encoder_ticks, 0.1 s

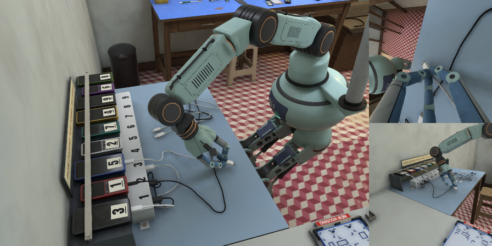R joints -26 54 55 20 93 36, 419 327 39, -61 15 -78, 75 -19 -63, 2, tips 0 -8 145, 9 -1 148, -9 0 148. Torso joints 203. Base. Camera 659 833 672, -18 -73 -66, -97 24 0
1754,2660,2671,2272,3107,2461,2,0,-8,145,9,-1,148,-9,0,148,203,0,0,2048

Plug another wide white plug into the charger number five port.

1711,2618,2686,2138,3075,2433,0,0,-8,144,8,-2,147,-8,0,147,203,0,0,2048
